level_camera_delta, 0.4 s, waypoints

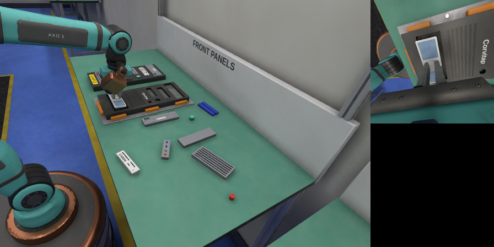R -246 464 769, -11 99 -2, 86 11 49, 13. Camera 525, 5 61 79, 100 -8 0

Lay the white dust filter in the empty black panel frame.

R500504503501501500496
